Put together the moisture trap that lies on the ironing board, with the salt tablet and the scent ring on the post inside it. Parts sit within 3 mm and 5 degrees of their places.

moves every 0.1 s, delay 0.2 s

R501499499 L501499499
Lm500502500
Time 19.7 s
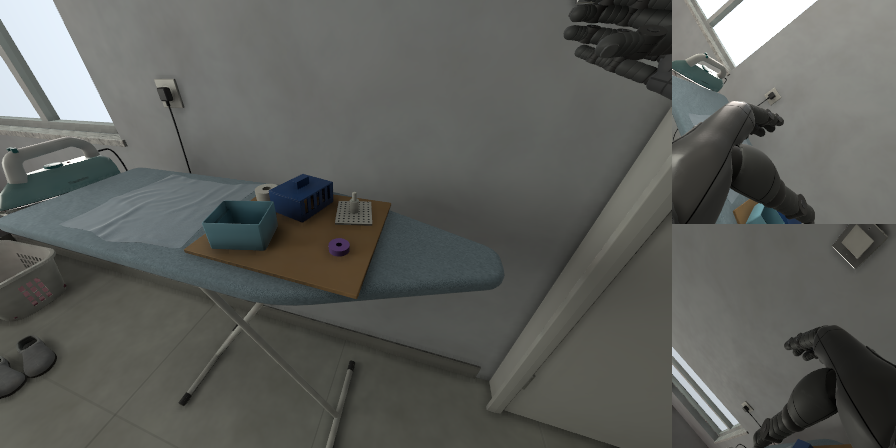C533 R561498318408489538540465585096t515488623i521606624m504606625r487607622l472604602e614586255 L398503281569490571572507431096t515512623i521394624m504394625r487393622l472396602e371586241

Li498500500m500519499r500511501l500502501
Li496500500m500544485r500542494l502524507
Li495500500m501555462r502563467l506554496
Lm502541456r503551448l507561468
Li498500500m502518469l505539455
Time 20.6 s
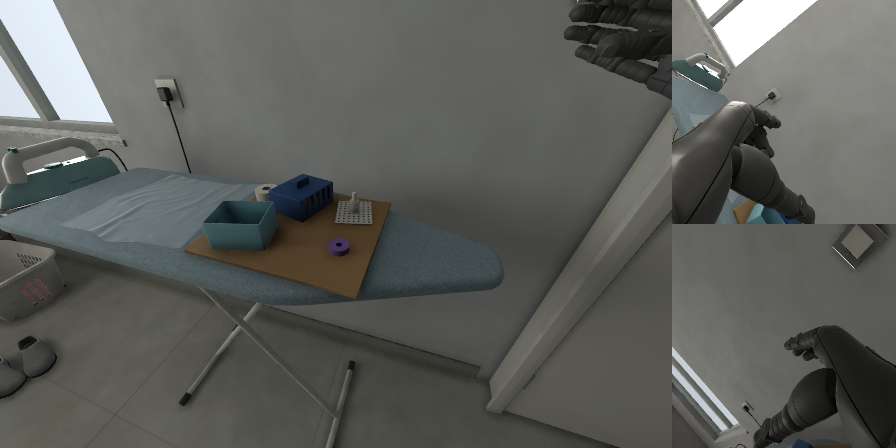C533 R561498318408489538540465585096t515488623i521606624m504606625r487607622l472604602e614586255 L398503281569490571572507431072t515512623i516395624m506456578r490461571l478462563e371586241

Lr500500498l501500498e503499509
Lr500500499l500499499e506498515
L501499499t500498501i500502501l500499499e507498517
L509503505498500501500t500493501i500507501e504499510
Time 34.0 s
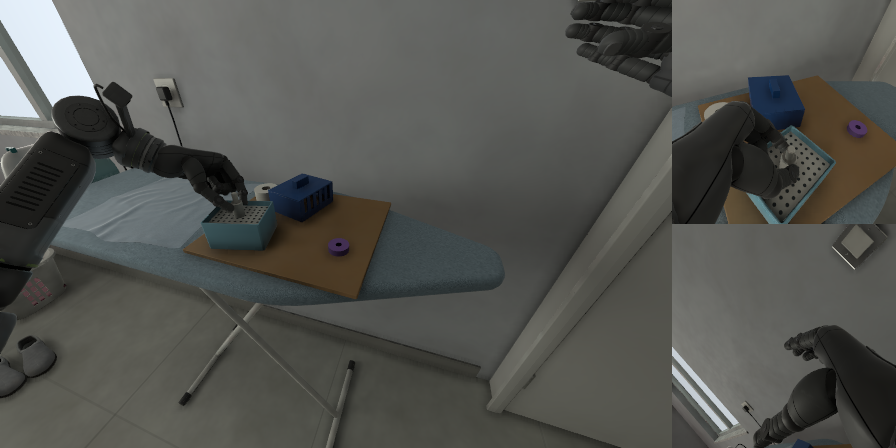C533 R561498318408489538540465585096t515488623i521606624m504606625r487607622l472604602e614585254 L452558346556575465447500415007t515468624i515437625m507455562r490457556l478458551e395564279

Lt500502500i500498500
Lt500502500i500498500
Lt500504500i500497500
Lt500504500m500501504r500501502l500501501
Li500498500m500502507r500502506l501502505
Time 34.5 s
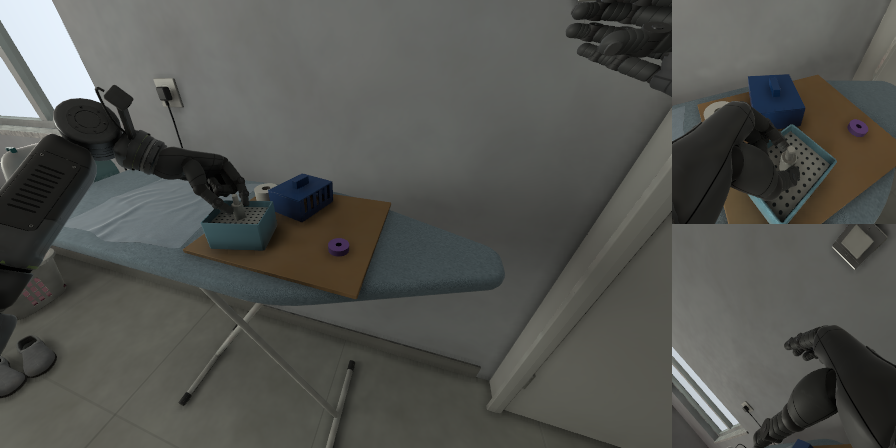C533 R561498318408489538540465585096t515488623i521606624m504606625r487607622l472604602e614585255 L452558346556575465447501415012t515471624i515434625m507455562r490457556l478458551e395564279

L500494499t500502500m500502507r500501504l500501503
L500486499m500502504r500503504l501501505
L500476500501498500500t500505500i500495500m500500502r500502504l501501504
L499468504501494500500t500511500i500490500m500500502l501501504
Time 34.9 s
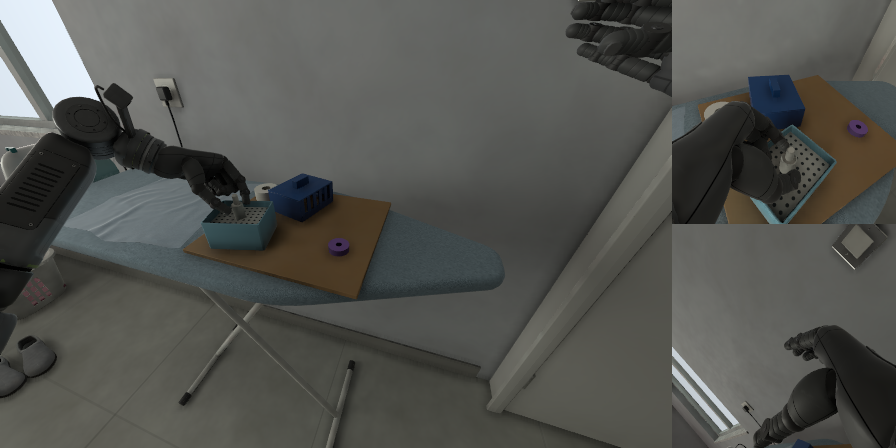C533 R561498318408489538540465585096t515488623i521606624m504606625r487607622l472604602e614585254 L452556346556575465447500415014t515474624i515432626m507458570r490459560l478460555e396563279

L498470509500489500500t500516500i500485500m500500502l500500502
L497479514500485499500t500518500i500483500m500499504r500500502l500500501
L497491518500482499500t500514500i500487500
L496498519500480500500r500499501
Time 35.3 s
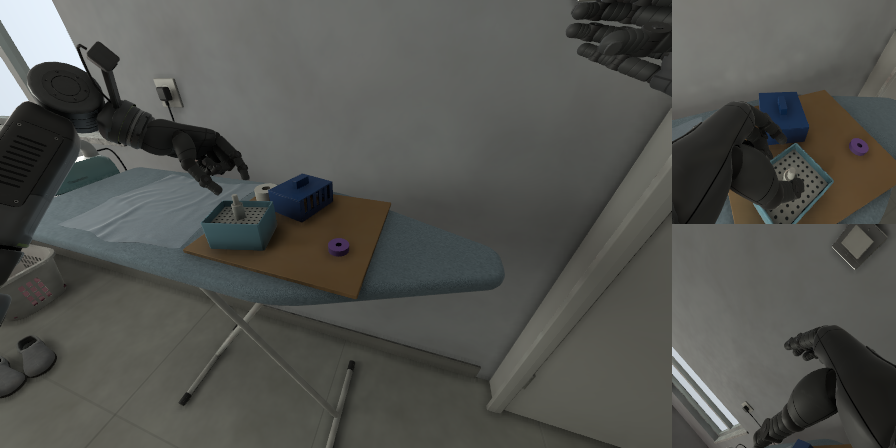C533 R561498318408489538540465585096t515488623i521606624m504606625r487607622l472604602e614585255 L452546350561575472458501409037t515489624i515416626m507458572r490461564l479461559e397557280

L497501519500480500500r500499501
L497502518500480500500i500499500
L498503519500480500500
L498503519500479500500e497498497
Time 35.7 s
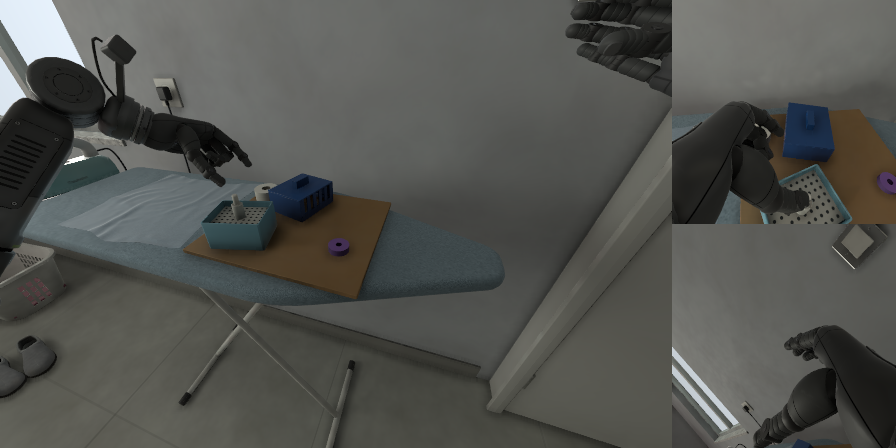C533 R561498318408489538540465585096t515488623i521606624m504606625r487607622l472604602e614585255 L451546359566574489484501401050t515498624i515409626m507457575r490460566l479461559e395557279

L498503519500479500500
L498503518501480500500
L498504518500480500500
L499505519500480500500
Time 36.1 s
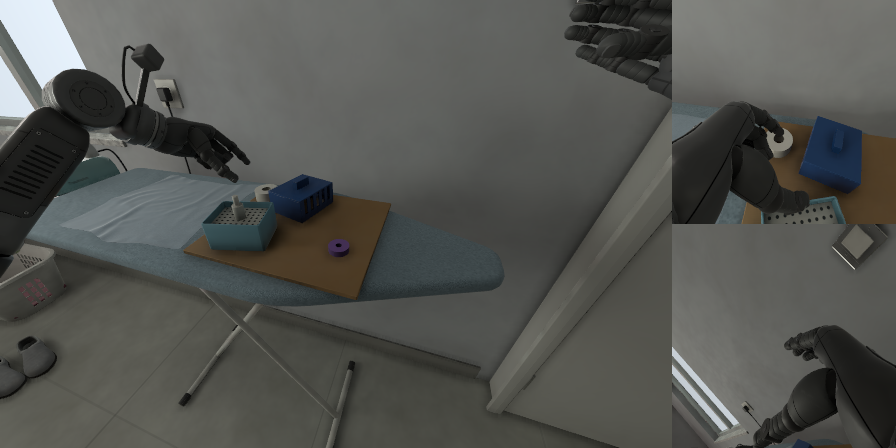C533 R561498318408489538540465585096t515488623i521606624m504606625r487607622l472604602e614586255 L450548368566574508511500401050t515498624i515409626m507457575r490460566l479461559e394557278

L499506520500480500500
L500509520500480500500
L500515519500480500500
L501522519500480500500
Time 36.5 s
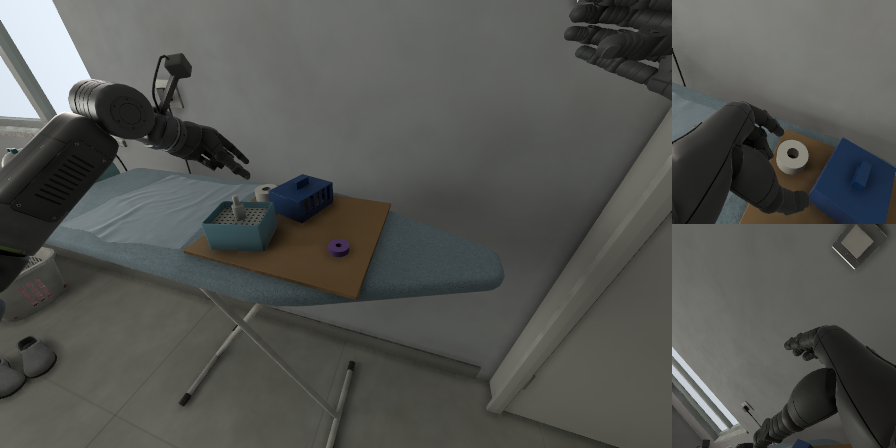C533 R561499318408489538540465585096t515488623i521606624m504606625r487607622l472604602e614586255 L449551376562574525538500407050t515498624i515409626m507457575r490460566l479461559e397556280

L502526516500484500500
L502526511500490500500
L502519505e502507502
L501510501e500503500
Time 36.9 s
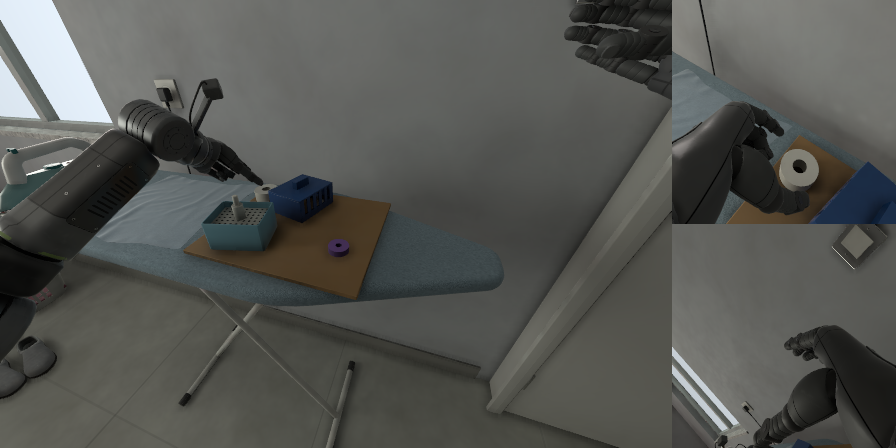C533 R561499318408489538540465585096t515488623i521606624m504606625r487607622l472604602e614586254 L450561384555574538557500418050t515498624i515409626m507457575r490460566l479461559e400559282

hold
hold
hold
L502503501
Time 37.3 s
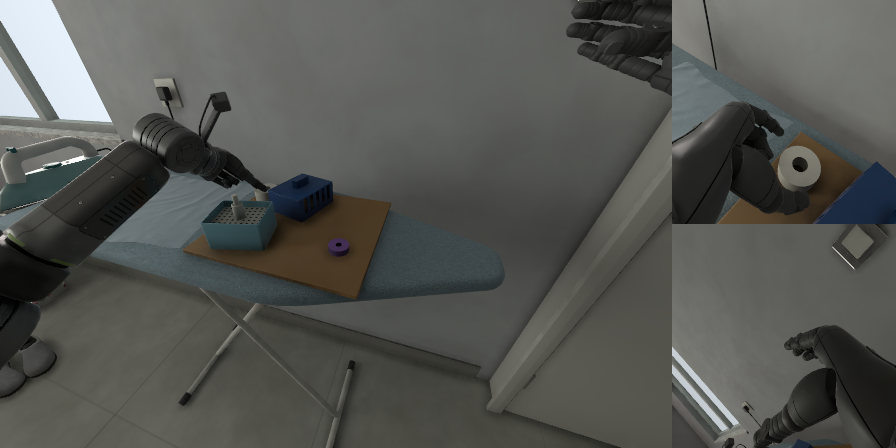C533 R561498318408489538540465585096t515488623i521606624m504606625r487607622l472604602e614585255 L450564384555574538557500418050t515498624i515409626m507457575r490460566l479461559e400560282

L505508503500499500500t500496500i500501500
L507512504
L507512505t500492500i500506500m500500498r500500498l500500499
L507509504t500496500i500503500m499500500r499500500l500500501
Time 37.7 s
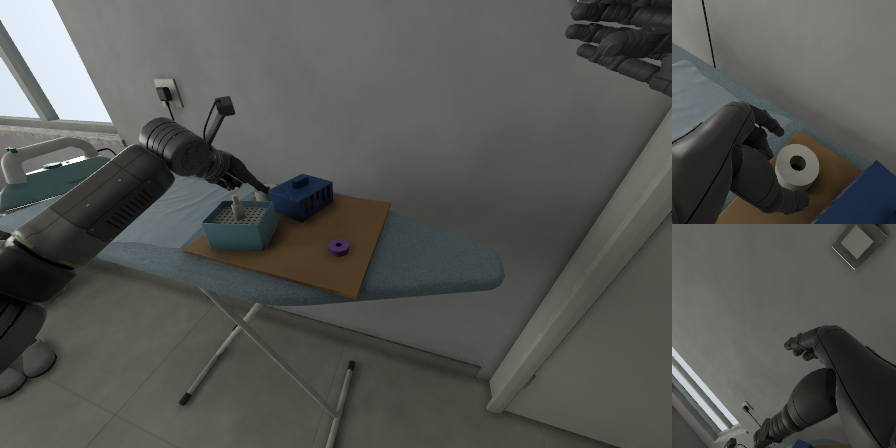C533 R561498318408489538540465585096t515488623i521606624m504606625r487607622l472604602e614585254 L452567385554574539558500419047t515495624i515410626m507457575r490460566l479461559e401561283

L506507503t500495500i500504500r500500501
Lt500496500i500504500m500500501r500500501l500500501
L501501500t500496500
Lt500496500i500504500
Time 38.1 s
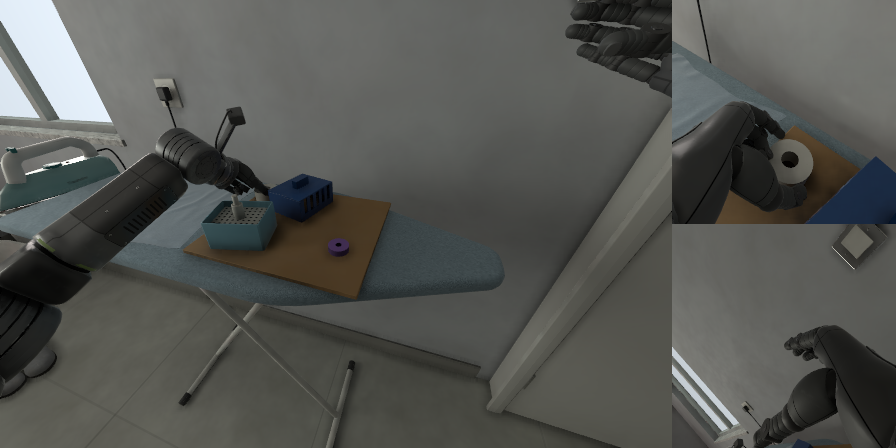C533 R561498318408489538540465585096t515488623i521606624m504606625r487607622l472604602e614585254 L454570387554574539558500419039t515489624i515415626m506457574r490460566l478461560e403562284

Lt500502500i500504500
L499499499i500504500
Lt500498500i500502500
Lt500492500i500505500m500500498r500500498l501500498
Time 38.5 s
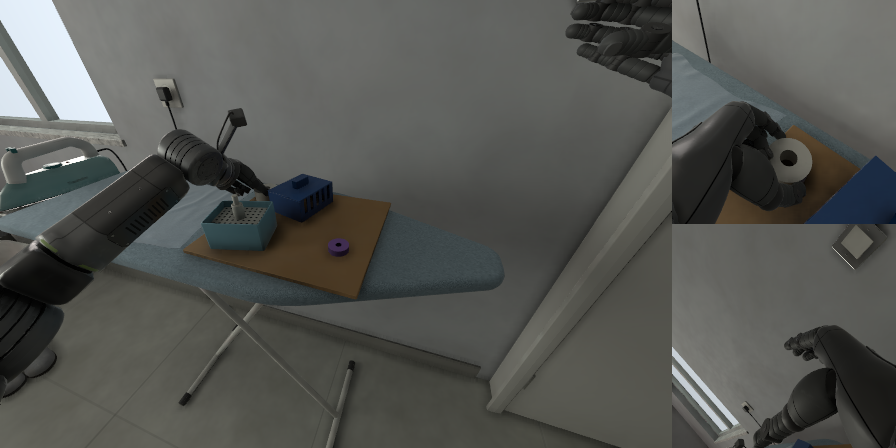C533 R561498318408489538540465585096t515488623i521606624m504606625r487607622l472604602e614585254 L454570387554574539558500419037t515490624i515419626m506457574r490460566l478461560e403563284

Lt501487499i501509499m500500497r500500497
Li501510499m500500497r500500497l501500497
L500495498t501488499i501512499m500500497r500500497
L500488498m500500497r500500497l501500497
L500478497m500500497r500500497
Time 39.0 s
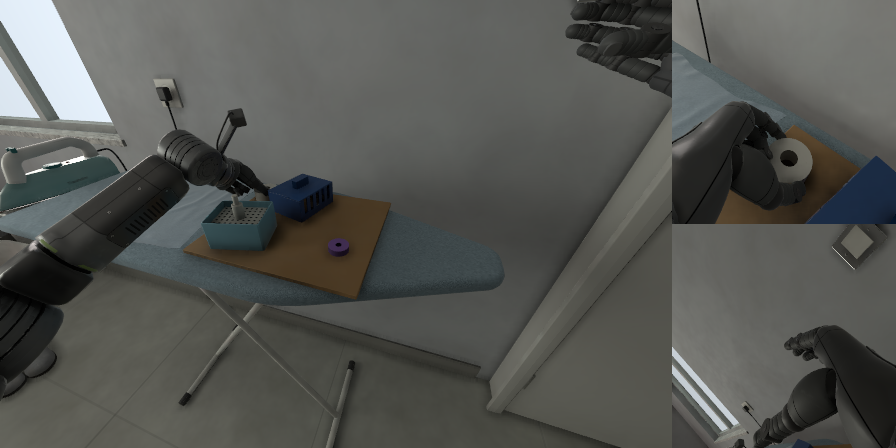C533 R561498318408489538540465585096t515488623i521606624m504606625r487607622l472604602e614585254 L454570387554574539558500419034t515487624i515420626m506457571r490460563l479461557e403562284

L500468495t501488499m500500497r500500497l500500498
L499463485500497500500m500500497r500500497l500500498
L499463470501495500500e490483494
L499467457501493500500m500500497r500499498l500499498e482486489
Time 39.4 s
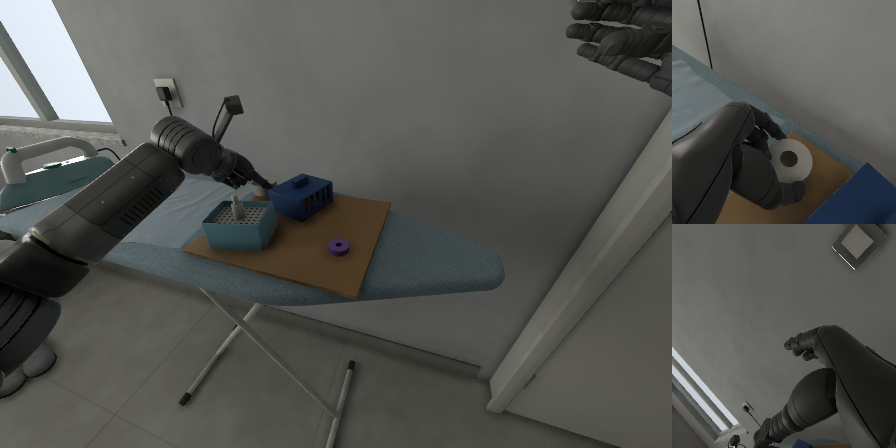C533 R561498318408489538540465585096t515488623i521606624m504606625r487607622l472604602e614585254 L454561386554574539558500419033t515487624i515420626m506457568r490460560l479461554e404558284

L499473450500491500500e481489487
L499478449499491500500e485491489
L499479448499491500500m500499498r499499499l500499499e486490489
L499480448499491500500e488490490
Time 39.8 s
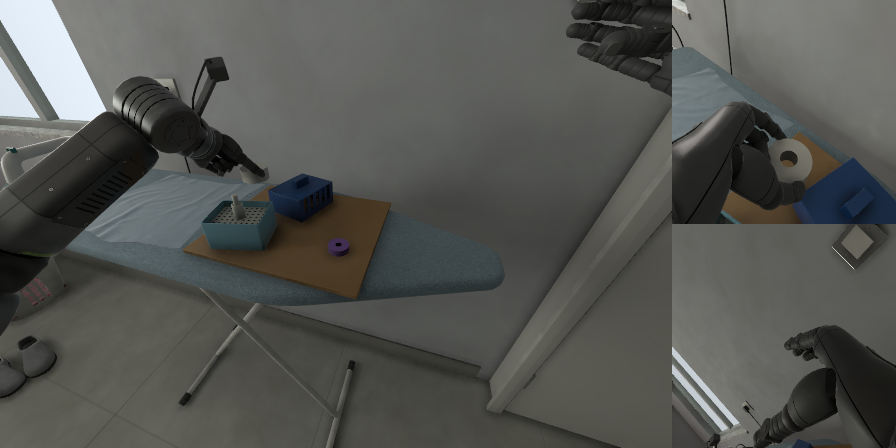C533 R561498318408489538540465585096t515488623i521606624m504606625r487607622l472604602e614585254 L454550370550574545567500425033t515487624i515420626m506457564r490459558l479460552e397553280

L499482449500491500500e491490492
L499490457500493500500m500499500r500498499l500499499e493492493
L500502470499495500500e495500496
L500508484e497503498
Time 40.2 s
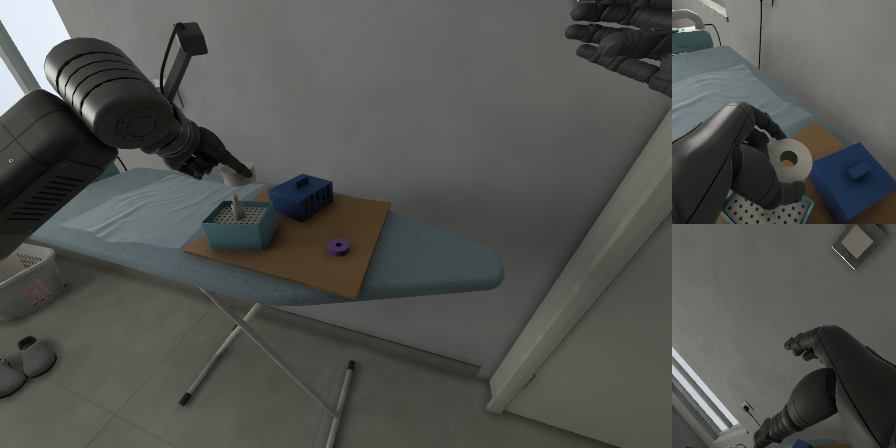C533 R561498318408489538540465585096t515488623i521606624m504606625r487607622l472604602e614586255 L453543350544574551575501434034t515487624i515420626m506456563r490459557l478459552e392549276

L500506494499499500500
L499502498
hold
hold
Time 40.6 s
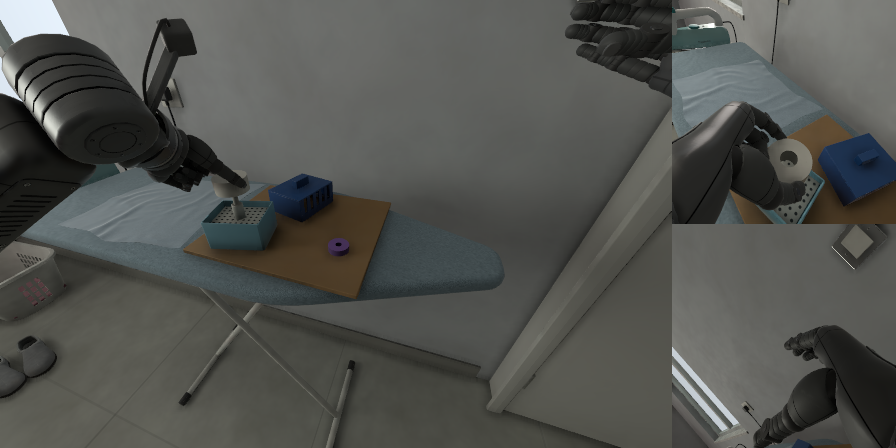C533 R561498318408489538540465585096t515488623i521606624m504606625r487607622l472604602e614585255 L453545345542574552578500437034t515487624i515420626m506455563r490457556l478458551e391550275

L500504500
L500510500500500501500
L500514500
L499513499
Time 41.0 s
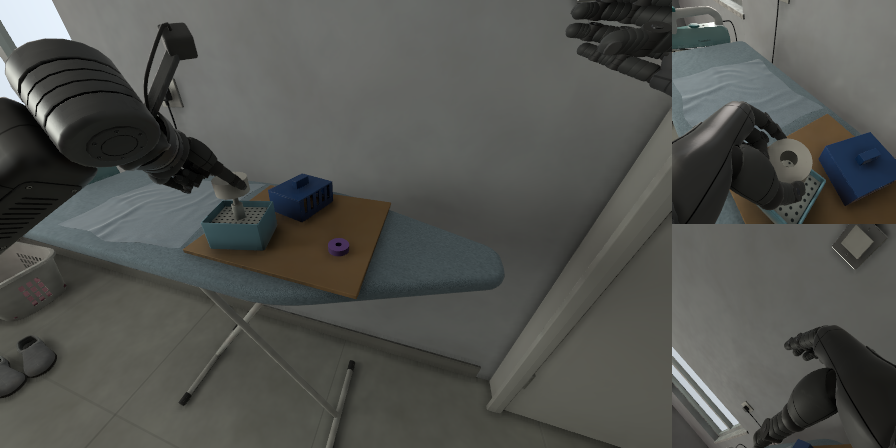C533 R561498318408489538540465585096t515488623i521606624m504606625r487607622l472604602e614585255 L453547345542575552577500437034t515487624i515420626m506455563r490457556l478458551e391551275

L499510499
L499507499
L500509499
L500514499
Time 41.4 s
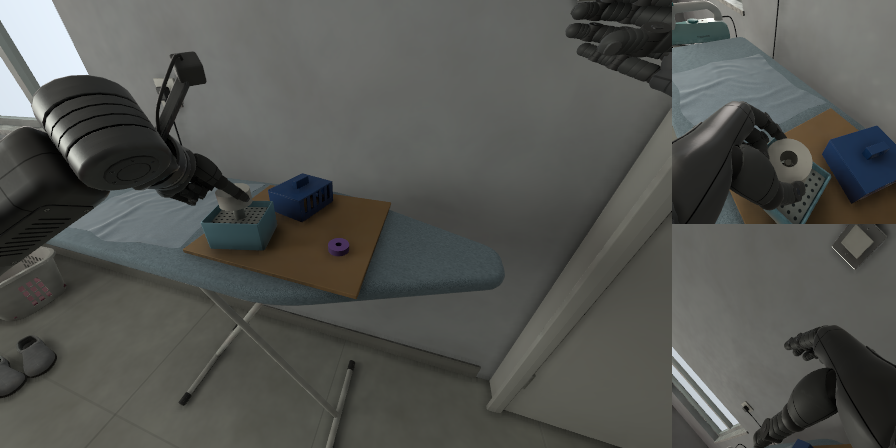C533 R561498318408489538540465585096t515488623i521606624m504606625r487607622l472604602e614585255 L453552345542575552578501437034t515487624i515420626m506455563r490457556l478458551e390554274

L500515499
L500512499t501491499i501509499
L500508499t500497500i500503500
Lt500501500i500499500
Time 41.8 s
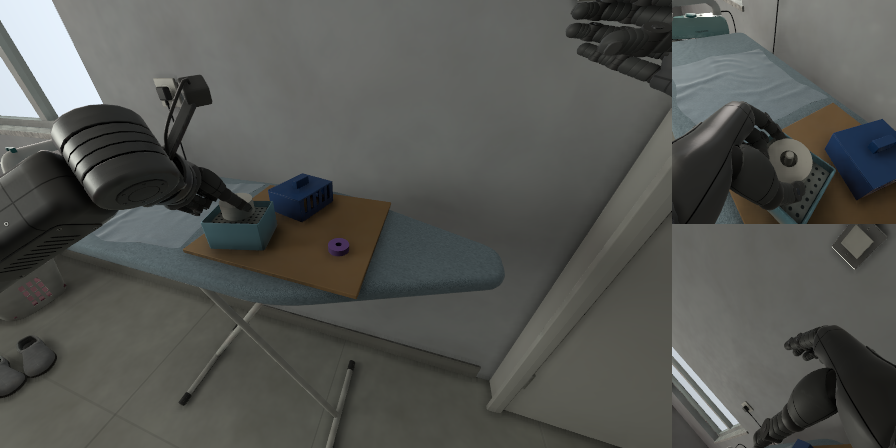C533 R561498318408489538540465585096t515488623i521606624m504606625r487607622l472604602e614585255 L453557345542575552577501437034t515487624i515420626m506455563r490457556l478458551e389557274

L499500499t500501500i500499500
Lt500502500i500498500
Lt500502500i500498500
Lt500505500i500495500m500501502r500501501l500501501
L500499499i500495500m500501505r500501502l500500503
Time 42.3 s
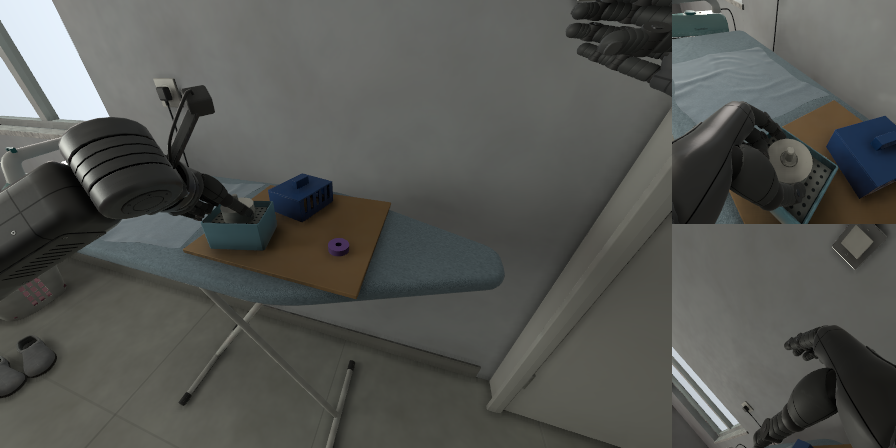C533 R561498318408489538540465585096t515488623i521606624m504606625r487607622l472604602e614585255 L453559345542575552577501437038t514489625i515418626m506455563r490457556l478458551e388557273

Lm500502507r500502506l500501503
L500494499m500501507r500501504l501502506
L500486499m500500506r500502504l501501503
L503475497t501495500i500503500m500500504r500501505l501501505e506486504
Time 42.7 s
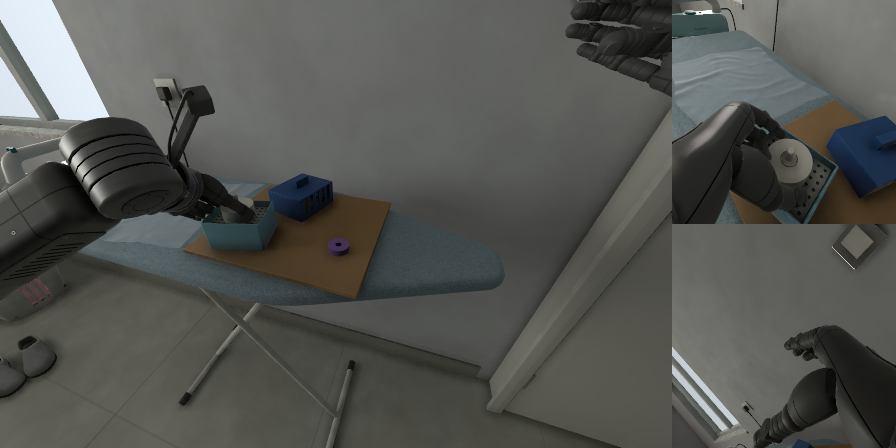C533 R561498318408489538540465585096t515488623i521606624m504606625r487607622l472604602e614585255 L453558345542575552577501437044t515493625i515413626m506457570r490459561l478459555e388557273

L509467495500501500500t501496500e510481507
L520472491500503500500t500496500m500500501
L535489486500506500500t500497500i500503500
L546504482500508500500t500501500i500499500
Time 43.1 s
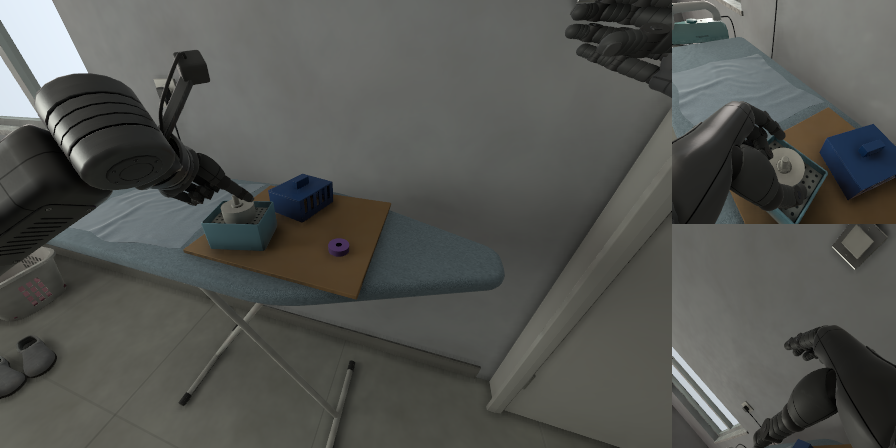C533 R561498318408489538540465585096t515488623i521606624m504606625r487607622l472604602e614585255 L456548344542575551576500436039t515490625i515415626m506457574r490460565l479461559e392551276

L550513480501508499500t500497500i500504500m500500499l500500499
L550515479501508499500t500499500i500501500m500499500l500501500e523502515
L550517479500508499500t500498500m499500500
L547519481500508500500t500493499i500506499m500500499r500499499l500500499
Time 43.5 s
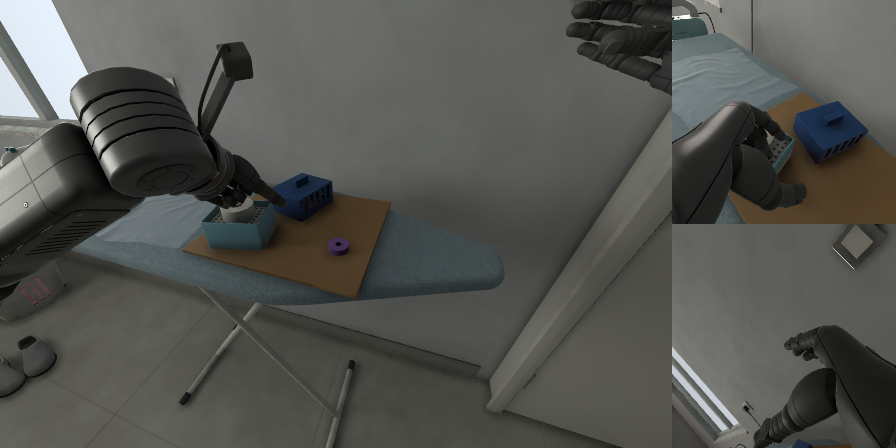C533 R561498318408489538540465585096t515488623i521606624m504606625r487607622l472604602e614585255 L475552336548574547569501428035t515488625i515418626m506457574r490460566l479461559e401551282

L542526485500507500500t500499500i500501500m500500501r500499500l501500500
L532528490500505500500t500502500m500500501r500500501
L520527496m500500501l500500501
L509519499t500502500e504509502
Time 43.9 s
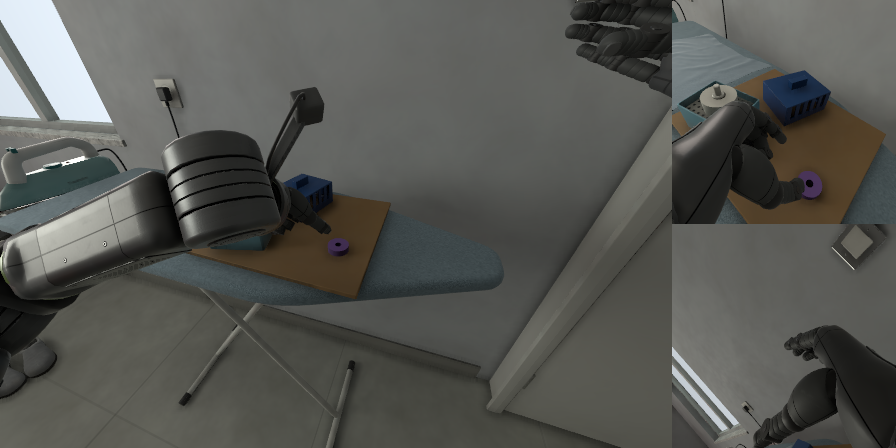C533 R561498318408489538540465585096t515488623i521606624m504606625r487607622l472604602e613585255 L492562330552574542562501422033t515486624i515420626m506456574r490460566l479461559e410555288

hold
hold
hold
L499499499
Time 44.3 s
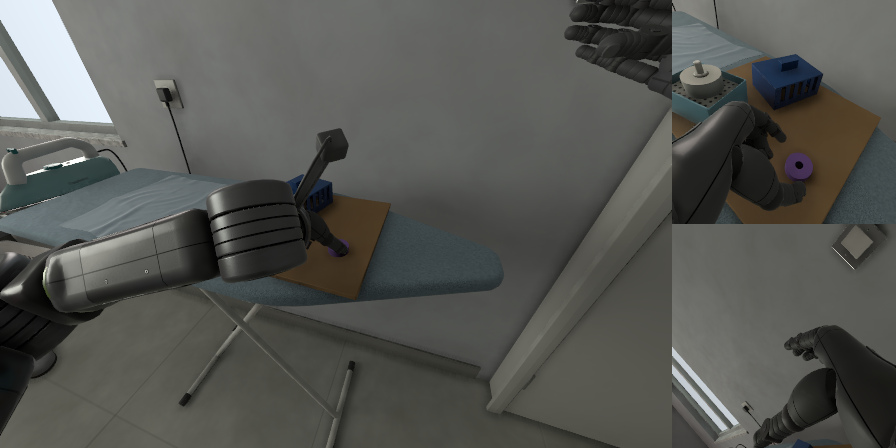C533 R561499318408489538540465585096t515488623i521606624m504606625r487607622l472604602e613586255 L495567331552574542562501421035t515488624i515419626m506456574r490460566l478461560e411558288

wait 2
L502503501
L504507503t500497500i500503500
L506512505t500496500r500500499l501500499
L506512506500501499500t500491499i500508499m500500497r500500497l501500498
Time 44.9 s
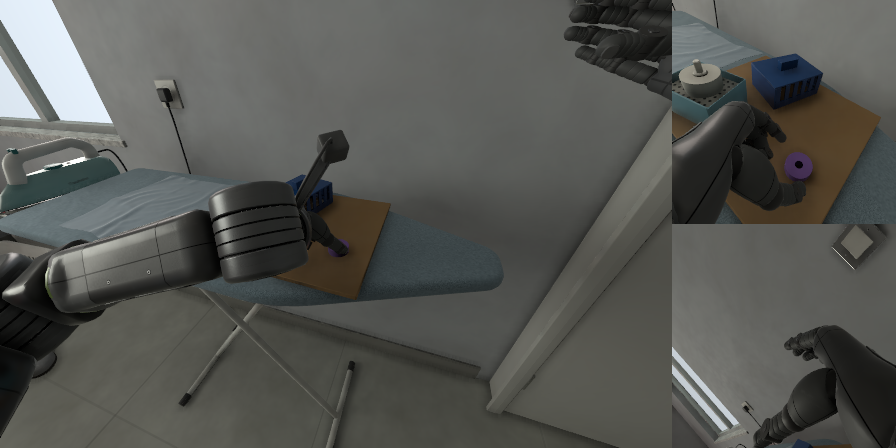C533 R561499318408489538540465585096t515488623i521606624m504606625r487607622l472604602e613586255 L496569331552574542562500421034t515487624i515420626m506456574r490460566l478461560e412558289

L506510504t500496500i500504500m500500499r500499500l501500500
L505507503t500496500i500505500m500500501r500500501l500500501
L503503501t500497500i500505500m500500502l500500501
Lt500497500i500506500
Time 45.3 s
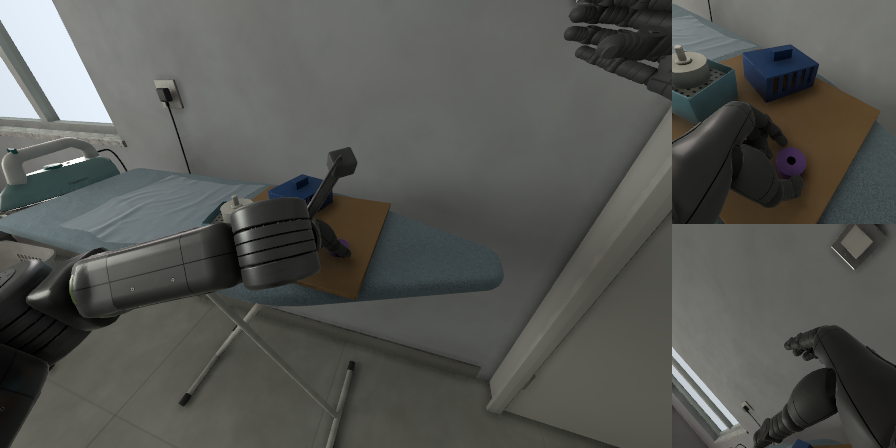C533 R561499318408489538540465585096t515488623i521606624m504606625r487607622l472604602e613586255 L498573333553574541561500421025t515481624i515426626m506457573r490460566l479461559e414561289

L499499499t500496500i500506500
Lt499500500i500502500
Lt500495499i500505498m500500499r500500499l500500499
Lt501491498i501509497m500500497r500500497l500500497
Lt501488498i501511497l501500497
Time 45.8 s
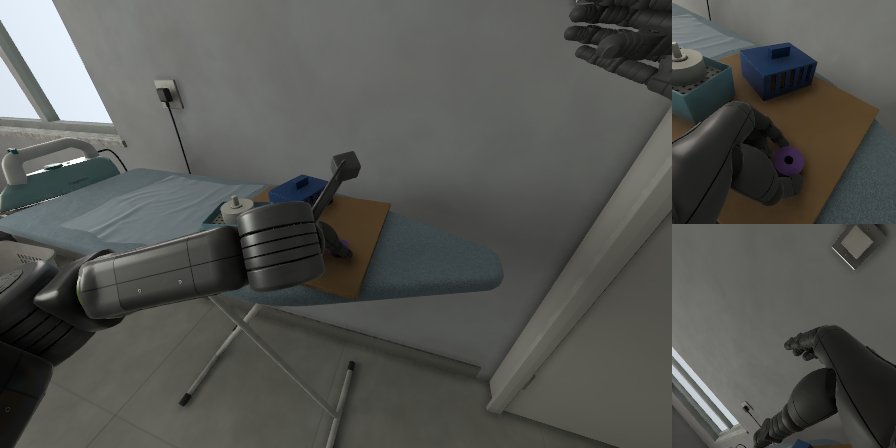C533 R561499318408489538540465585096t515488623i521606624m504606625r487607622l472604602e613586255 L499573334553574541561500421021t515479624i515430626m506457574r490460566l479461560e414562289

Lt501489498i501510498m500500497r500500497
Li501510498m500500497r500500497l501499497
L498499499m500500497
Lm500500497r500500497l500500498
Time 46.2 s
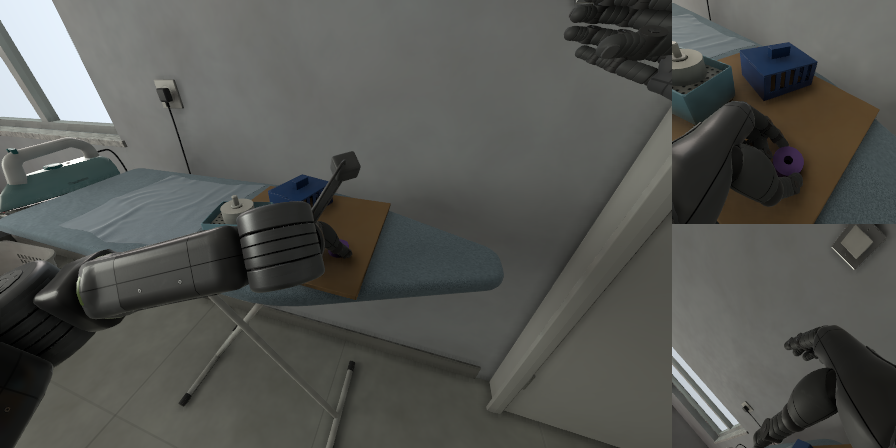C533 R561499318408489538540465585096t515488623i521606624m504606625r487607622l472604602e613586255 L499573334553574541561500421019t515478624i515431625m506456570r490460562l479461556e414562289

Lm500500497r500500497l500500498
hold
Lm500500497r500499498l500499498
hold
L499495499
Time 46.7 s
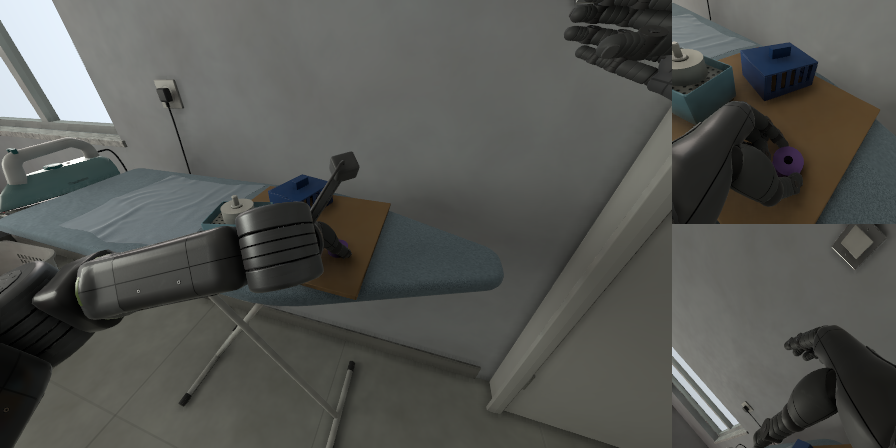C533 R561499318408489538540465585096t515488623i521606624m504606625r487607622l472604602e613586255 L498574334553574541561500421019t515478624i515431625m506456565r490460558l479460552e414562289

L499489499t500489498m500499498r499499499l500499499
L494481501500499500500
L484475503500498500500e492485497
L471472506500496500500r500499499
L460471509500494500500
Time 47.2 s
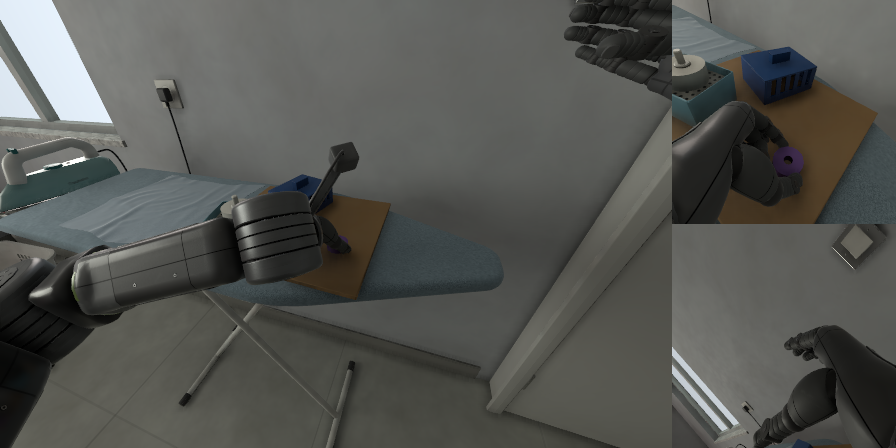C533 R561499318408489538540465585096t515488623i521606624m504606625r487607622l472604602e613586255 L497569334553574541562500421020t515478624i515431625m506455563r490459557l478459551e413558289

L453473511500493500500
L450474511500493500500e472491484
L450474511500493500500e472491483
L450473512501493500500e475491483
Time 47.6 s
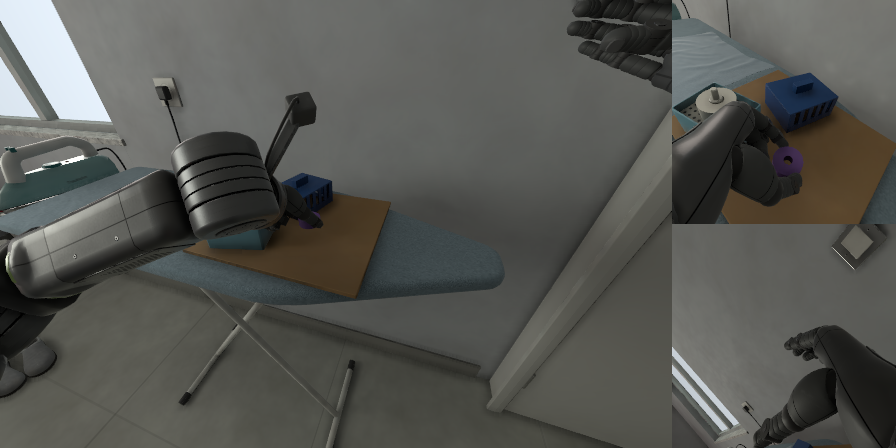C533 R561498318408489538540465585096t515488623i521606624m504606625r487607622l472604602e614585255 L482558338549574545568500426020t515478624i515431625m506455563r490458556l478459551e403554284

L452476512500493500500e477494484
L453476511501494500500
L460486509500495500500
L472498506500496500500
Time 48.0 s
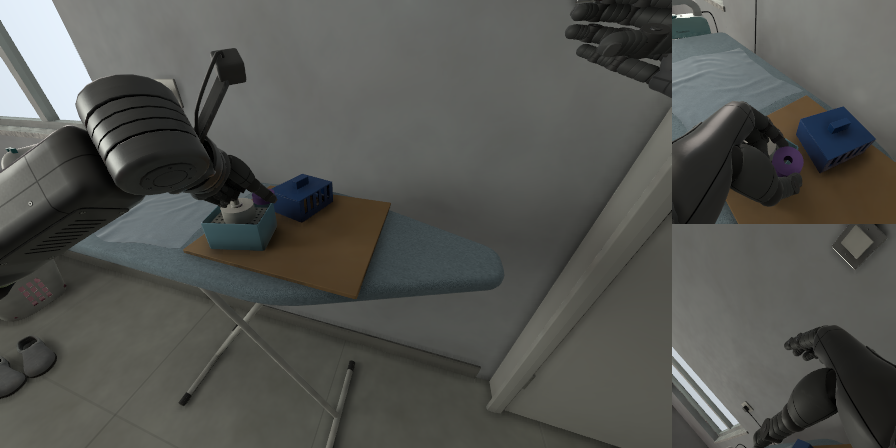C533 R561498318408489538540465585096t515488623i521606624m504606625r487607622l472604602e614586255 L462549343545574550574500433020t515478624i515431625m506455563r490458556l478459551e394551277

L485507503500497500500
L494505501
hold
hold
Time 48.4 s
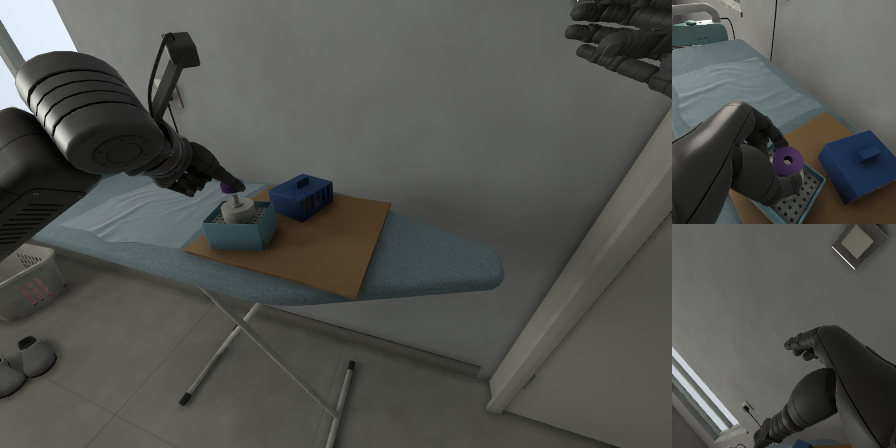C533 R561498318408489538540465585096t515488623i521606624m504606625r487607622l472604602e614586255 L452548346543574552577500437020t515478624i515431625m506455563r490458556l478459551e390552274

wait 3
L501500498
hold
L501499499
hold
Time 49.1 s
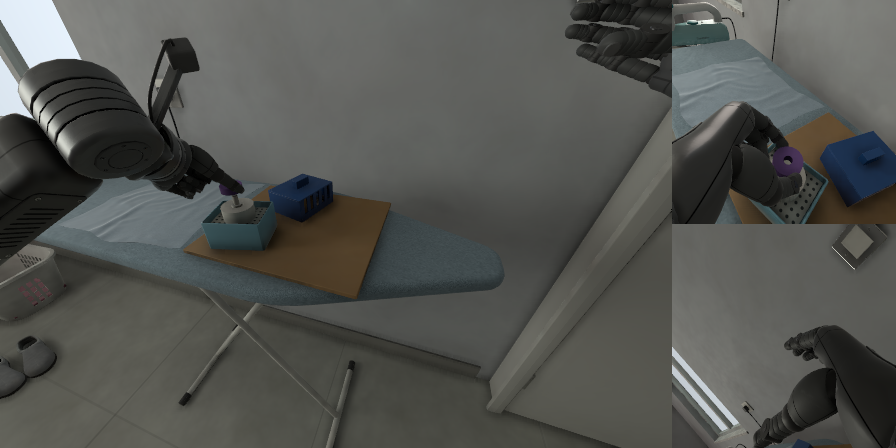C533 R561498318408489538540465585096t515488623i521606624m504606625r487607622l472604602e614586255 L452548346543574552577500437020t515478624i515431625m506455563r490458556l478459551e390552274

hold
hold
L499500499
L499502499500500499500
L500504499
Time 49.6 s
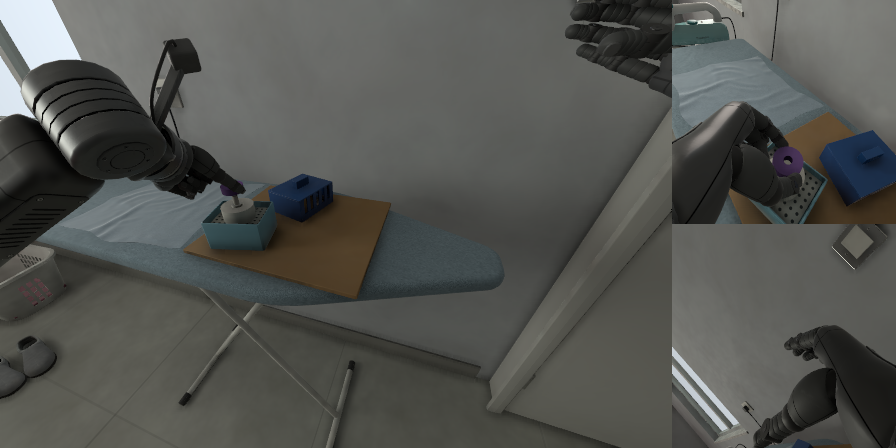C533 R561498318408489538540465585096t515488623i521606624m504606625r487607622l472604602e614586255 L453548346543574552577500437020t515478624i515431625m506455563r490458556l478459551e390552275

L500504499
L500504499
L499503499
L499502499
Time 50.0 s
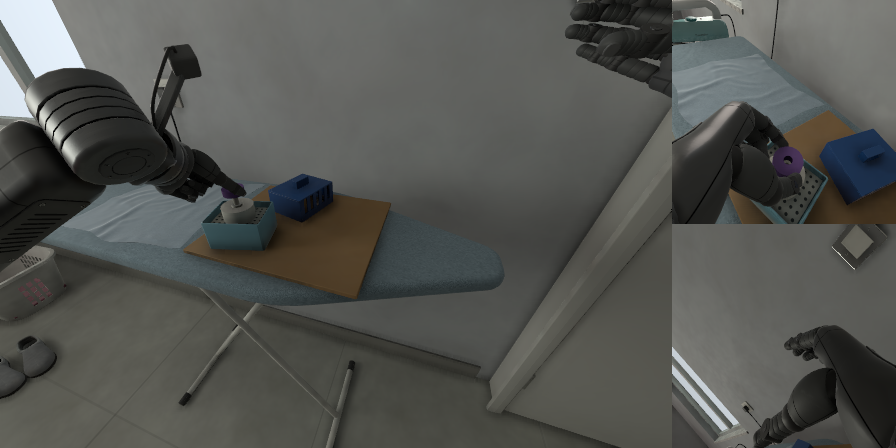C533 R561498318408489538540465585096t515488623i521606624m504606625r487607622l472604602e614586255 L453550346543574552577499437020t515478624i515431625m506455563r490458556l478459551e390553274

hold
hold
L500499499
hold
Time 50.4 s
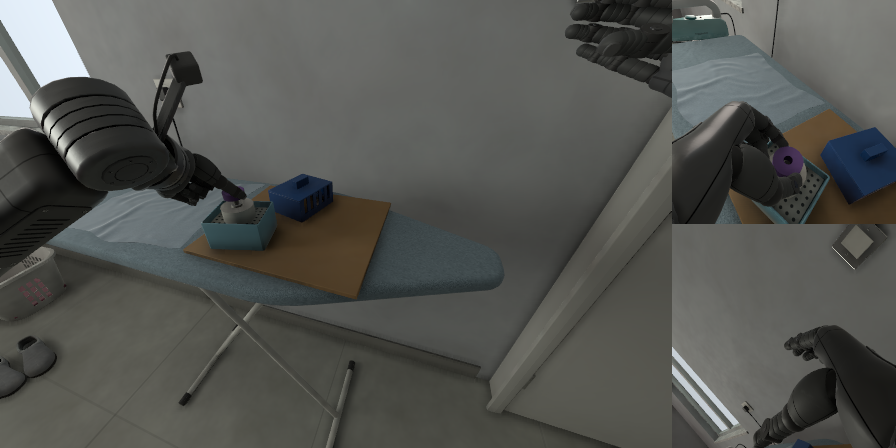C533 R561498318408489538540465585096t515488623i521606624m504606625r487607622l472604602e614585255 L453551346543574552577499437020t515478624i515431625m506455563r490458556l478459551e389554274

L500501499
L500504499
L500506499
L500506499
L500505498t501494499i501505499
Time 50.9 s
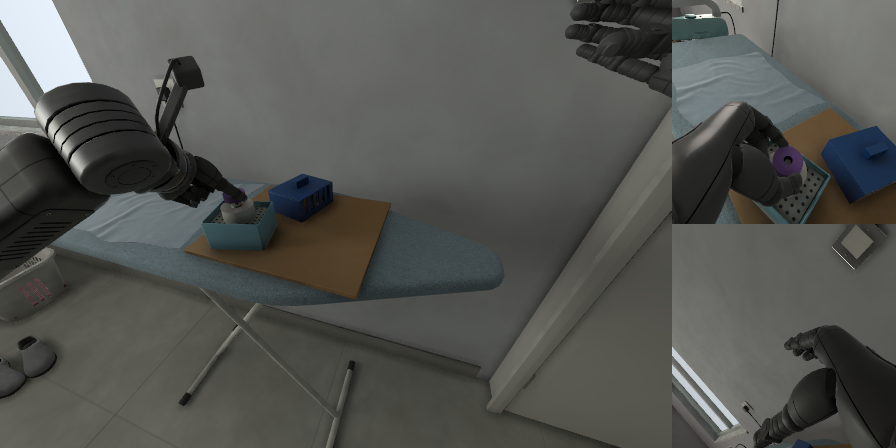C533 R561498318408489538540465585096t515488623i521606624m504606625r487607622l472604602e614586255 L453553346543574552577499437020t515478624i515431625m506455563r490458556l478459551e389555274

L500503498t500499500i500501500
L499501499t500501500i500499500
Lt500502500i500499500
Lt500502500i500498500
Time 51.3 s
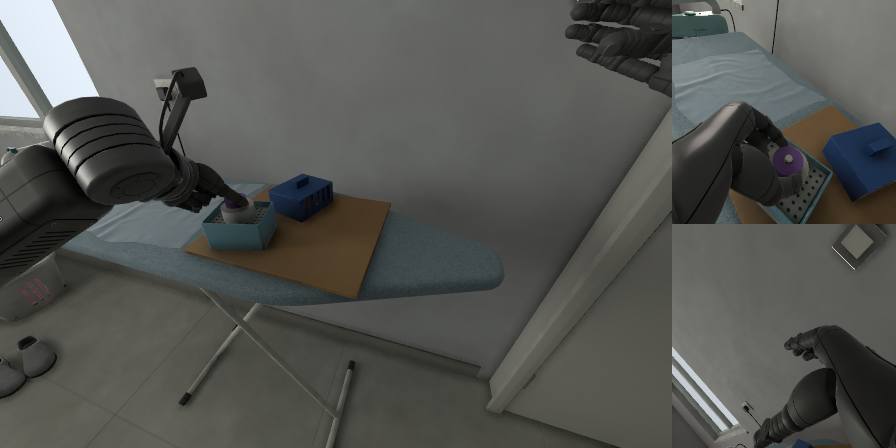C533 R561498318408489538540465585096t515488623i521606624m504606625r487607622l472604602e614586255 L453555346543574552577499437021t515479624i515430625m506455563r490458556l478459551e389556274

L500499499t500503500i500497500
Lt500504500i500495500m500501504r500501503l500501501
Lt500503500m500501507l500502505
Li500497500m500502507r500503504
L500497499m500500506r500501506l500501503
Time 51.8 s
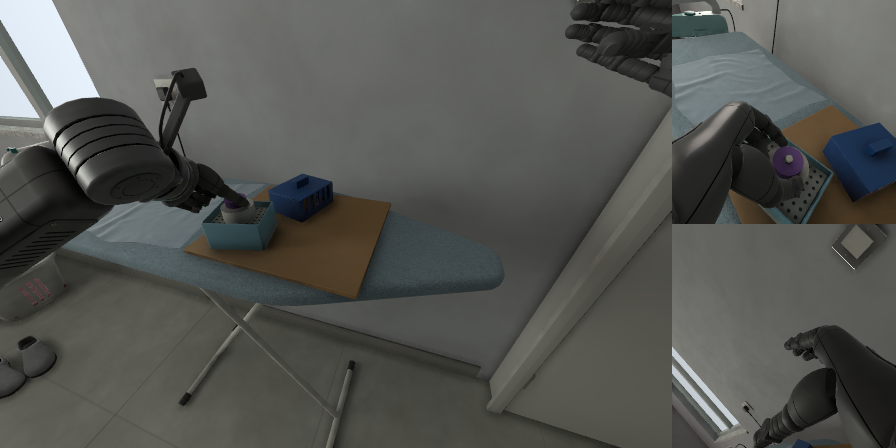C533 R561498318408489538540465585096t515488623i521606624m504606625r487607622l472604602e614586255 L453555346543574552577499437027t515483624i515425625m506456565r490459558l478459552e389556274

L500490499i500499500m500500504l501500502
L501482501t500496500i500503500m500499504r500499505l501500504e504491503
L510480509501499500500t500495500i500505500e513488510
L520483520501498500500t500495500e524489518
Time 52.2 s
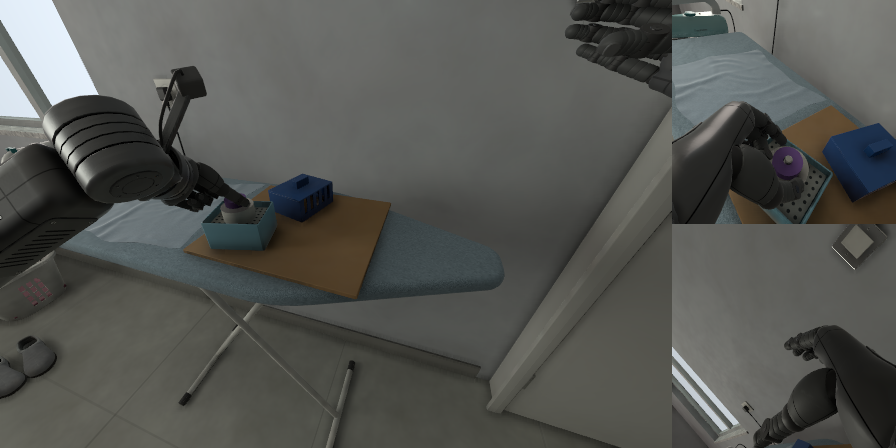C533 R561498318408489538540465585096t515488623i521606624m504606625r487607622l472604602e614585255 L453553346543574552577499437029t515484624i515423625m506457573r490460564l478461557e389554274

L531491531502497499500t500496500i500505500e536491525
L537497538502497499500t500501500i500501500
L538502540502497499500t501496499i501505499m500500499r500500499l500500499
L535505537502497499500t500499500i500502500m499500500l500501500
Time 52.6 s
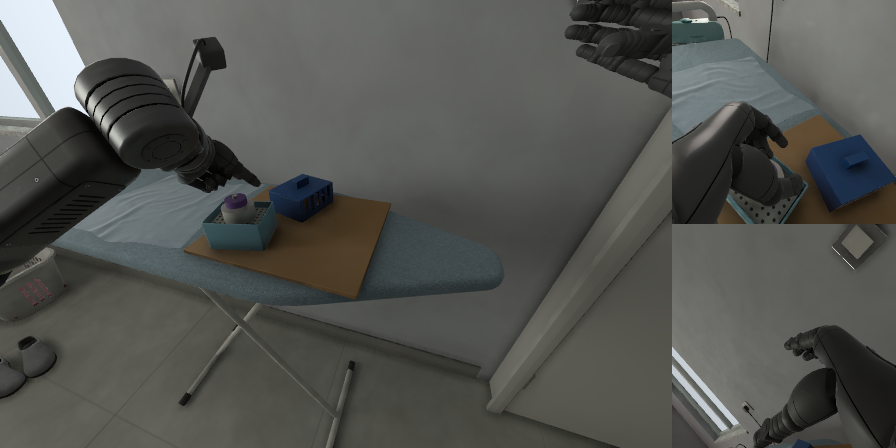C533 R561498318408489538540465585096t515488623i521606624m504606625r487607622l472604602e614586255 L461548355543573554579499439020t515478624i515429625m506456575r490460566l479461560e402550283

L526511528502497499500t500498500i500502500l500501500
L516515517t500495499i500505499m500500498r500500498l500500499
L506511508t500499500i499500500m501500500r500500501l500499500
Lt500499500i500502500r500500501
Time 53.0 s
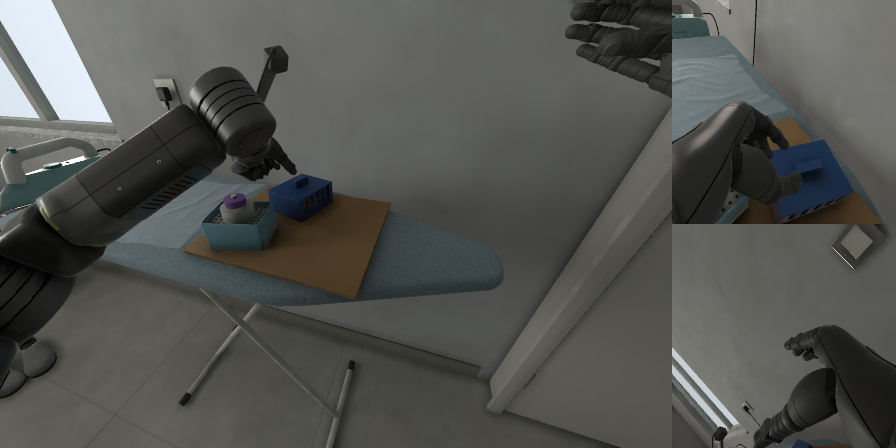C533 R561498318408489538540465585096t515488623i521606624m504606625r487607622l472604602e613585254 L474551369541572557581500442018t515477624i515431625m506457574r490460566l478462559e414551289

Lt500495499i500505499m500500499r500500499l501500499
Lt500501501i500498501m499500501r500500501l501500500
Li500497501r500500501
Lr500500501l500500501
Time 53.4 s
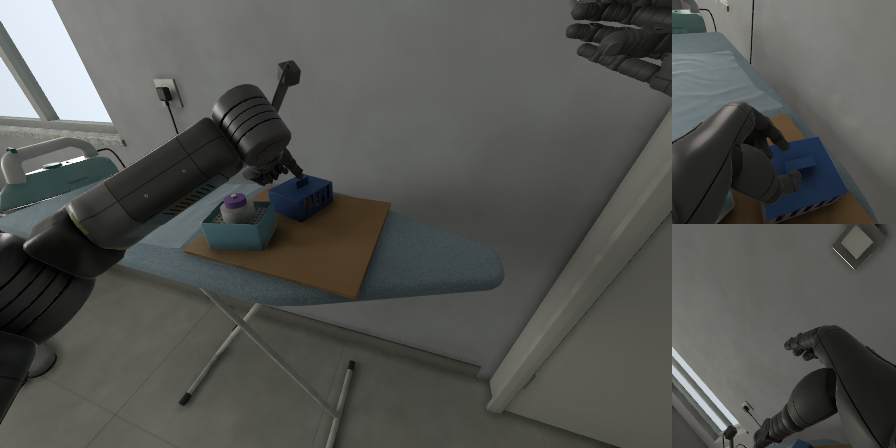C533 R561498318408489538540465585096t515488623i521606624m504606625r487607622l472604602e614585255 L475553370541571557581500442011t515472623i515435624m507457573r490460565l479461559e415552289

hold
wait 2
L500503502501500500500
L503507505t500497500i499503500
L505512508t500494499i500505499m500500499r500500499e506503503
